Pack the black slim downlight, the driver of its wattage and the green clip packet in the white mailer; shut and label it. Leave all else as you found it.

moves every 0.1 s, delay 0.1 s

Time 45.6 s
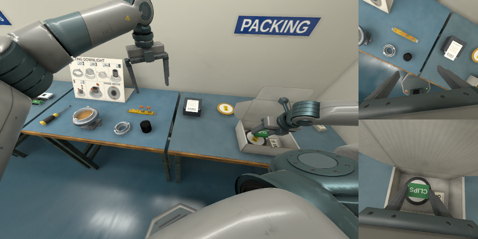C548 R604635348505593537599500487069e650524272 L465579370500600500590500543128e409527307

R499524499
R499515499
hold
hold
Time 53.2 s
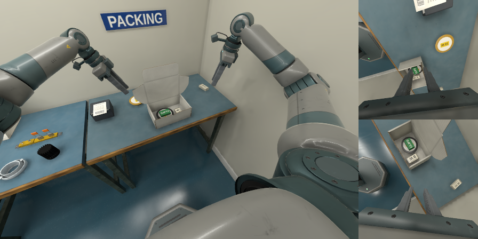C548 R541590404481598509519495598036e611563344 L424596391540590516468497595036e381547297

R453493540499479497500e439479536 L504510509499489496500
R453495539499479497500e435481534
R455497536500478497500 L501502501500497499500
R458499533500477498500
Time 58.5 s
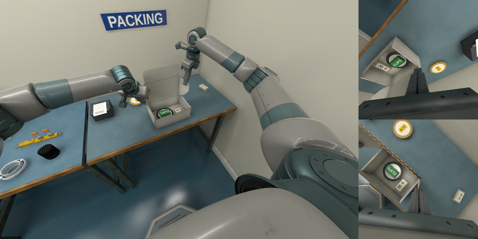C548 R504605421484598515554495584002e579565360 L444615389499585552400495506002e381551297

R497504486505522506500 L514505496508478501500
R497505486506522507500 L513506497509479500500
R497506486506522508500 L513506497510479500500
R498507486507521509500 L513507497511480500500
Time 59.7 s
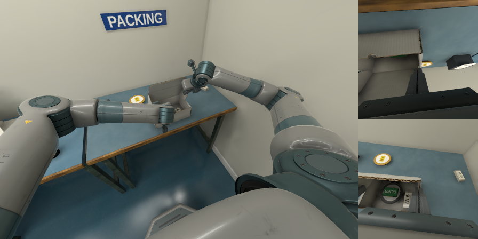C548 R504614409472577558591503541002e602579346 L454624386459552575413503451002e406561308

hold
L500501498
R499500498 L500500498500500500500
hold
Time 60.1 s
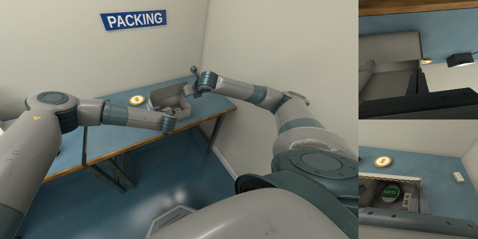C548 R505615407470572563591503541002e606581343 L454625385458545579413503451002e409558309

hold
hold
R499499498499499499513
R500498497
R502493493
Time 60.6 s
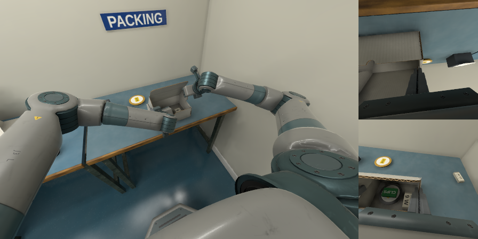C548 R505616407469571563591503541002e606581343 L454625385458545579413503451002e409559309

R504487488
R509478484500498498500
R513470482500494497500
R517473488500489493500
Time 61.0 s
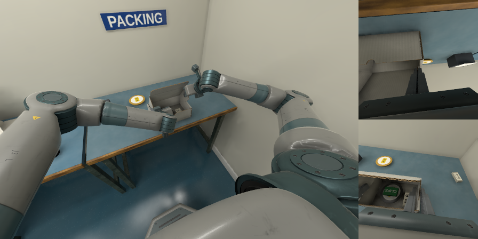C548 R507612404470572563591501542015e607580343 L455625385459545579412503452002e409558309

R517479496500485490500
R516483502501482488500
R515485506501480487500
R514485508502480486500
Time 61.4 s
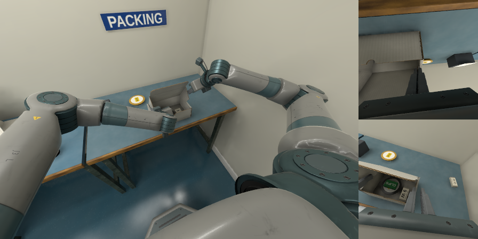C548 R512605403468575558582492556015e613572341 L455625385459545579412504452002e409559309

R511483509502479486500
R508482509502480486500
R505481510502480486500
R501481511502480486500e491487510
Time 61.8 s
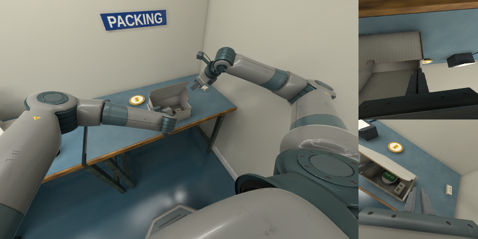C548 R516600406467579552564479573015e615567340 L455625385459545579412504452002e409559309

R499481512502480486500
R496479513502479487500
R494479513502479486500
R492479512502480486500
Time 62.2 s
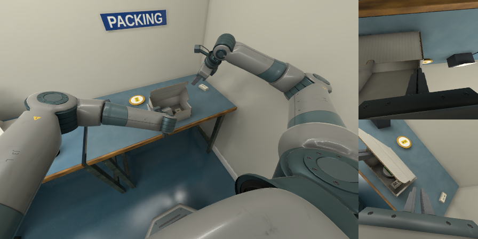C548 R516594411468583546541469586015e611563344 L455625385459545579412504452002e409559309

R490480510502480486500
R489482508502480486500
R485484505502480486500
R473486498502480487500
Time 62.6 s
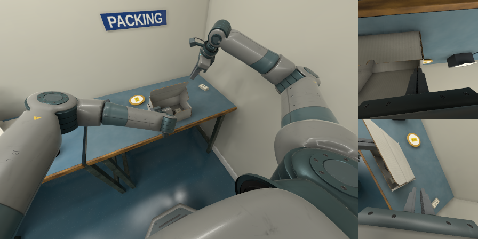C548 R513588414472587540515462591015e603560350 L455625385459545579412504452002e409559309

R459488491502480487500
R447493481502481487500
R439497474502482487535
R436501469502483488500
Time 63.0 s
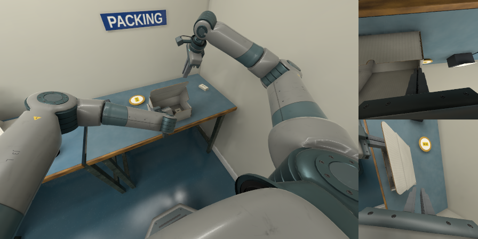C548 R499585411476590536488461591015e590557357 L455625385459545579412504452002e409559309

R436503467502483488500
R440504467502484489500e443493515
R449505467501485490500e451492511
R469510468499489492500
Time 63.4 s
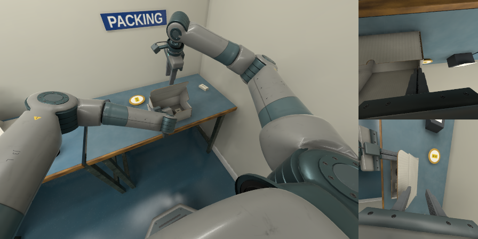C548 R479586401482592534466462586050e571555363 L455625385459545579412503452002e409559309

R488515469495494494500
R501522473489498494500
R505527479484500493500e491504501
R504530485481500491500e486498502
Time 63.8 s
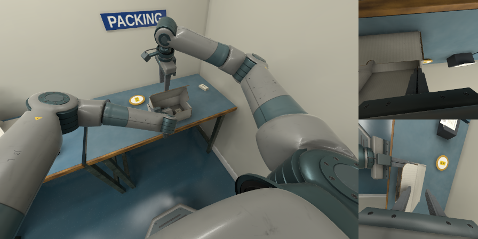C548 R475591392487595527457470585049e563554364 L455626385458544580412504452002e410559309

R501532491481500491500e482501502
R499531497484500492500e480506502
R497529502488500494500
R496527506
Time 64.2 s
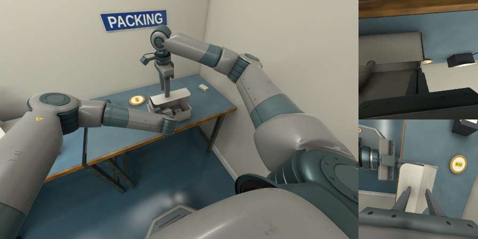C548 R475601390497600508455492589050e558554365 L455626385459544580412504452002e410559309

R495523508
R496517507499501500500
hold
hold
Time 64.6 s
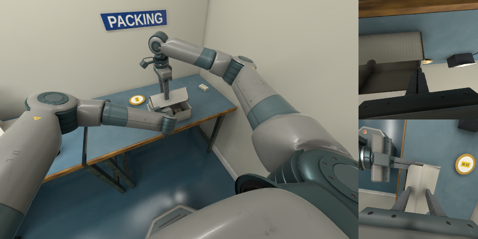C548 R474607393499600503455497589051e554556366 L455625385459545579412504452002e409559310

hold
hold
L499499499499499501513
L500498497
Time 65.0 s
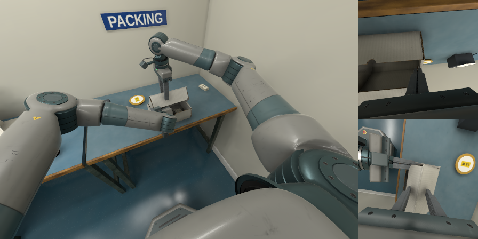C548 R474607393499600503455497589051e554557366 L455625385459545579412504452005e409559309

L504495492e508490503
L508490485e511481504
L513485475e512480504
R500501500501500501500e500501500 L515480466e513474504
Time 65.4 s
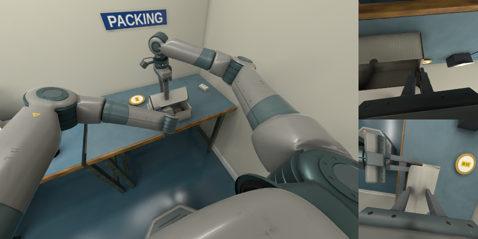C548 R474607393499600503455497589051e554557365 L456624382458546579413503452015e411556310

R501504499503500502500 L509478458e509469502
R502506497506500503500 L499478454500500500540e500468499
R504511494510500505500 L484481455500500500540e493465496
R504515491514500507500 L472486459500499500531e483469493
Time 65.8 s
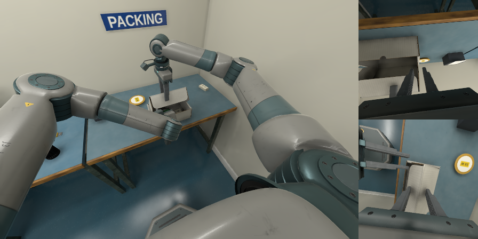C548 R474608392498600506455493589051e555557365 L459617370459545579412503452045e413546311

R505518489517500509500 L468490468e480477492
R506521488519500510500 L472496477
R506522488520500510500 L481498487
R506523489520500510500
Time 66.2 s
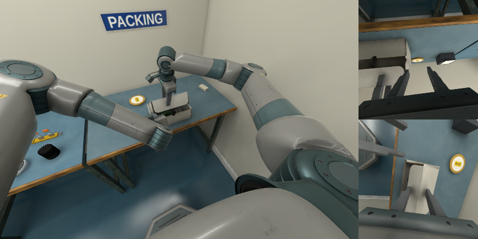C548 R476614389488596525457472586051e566562364 L450614360458545579412503452061e408538309

R505523491520500510500
R505522491518499510500
R505518489515499508500
R507514486511500506512
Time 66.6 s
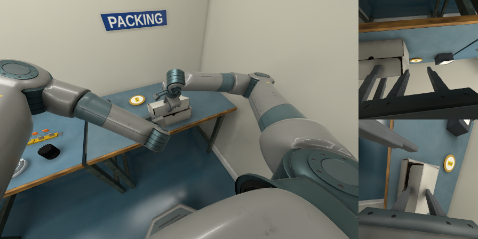C548 R478621386477586545461449577051e576570360 L448614359458545579413503451061e406538308

R509513482507500503500
R509513481504500502500 L499499498
R507518483
R505522488
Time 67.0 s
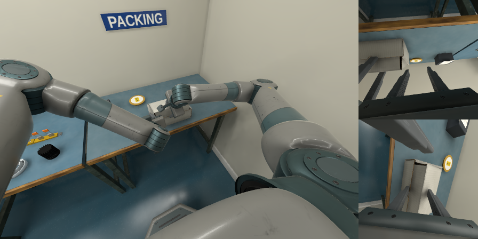C548 R480626381474581552464441572063e581575357 L448615359458545578413503451061e406538308

R503523492
R502522496
R501520497
R501517498
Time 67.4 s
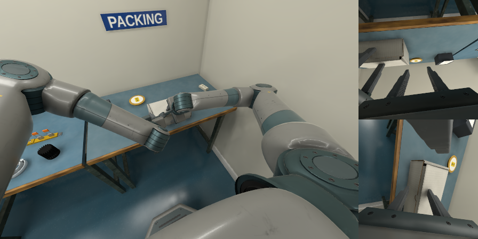C548 R481633379473581552464441572063e583580356 L448614359458545578413503451061e406538308

R501512498
hold
hold
hold
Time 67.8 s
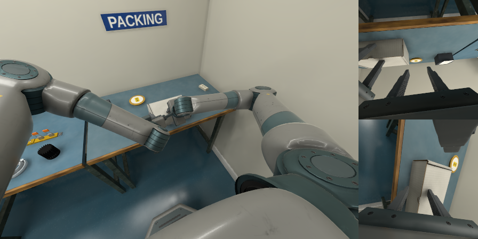C548 R481636379473580553464440572064e583582355 L448614359458545578413503451061e406538308

R501496497 L494494498
R501487496499500499475 L487487496
R501471496e498483506 L475476493
R499456499e497474509 L464467489
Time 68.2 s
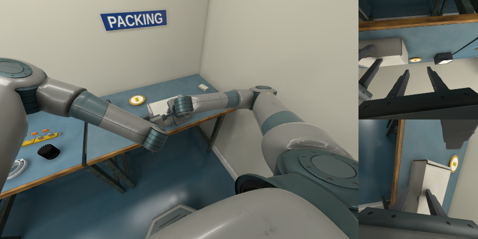C548 R481634378473581553464441572039e583582355 L446612358458546578413503451061e404537307

R492451516502500501500 L456460487e456461472
R485454534504500502500 L452456486e453458466
R478461548505501502500 L450454486e451458460
R472466552506501503500 L449454486e449460454
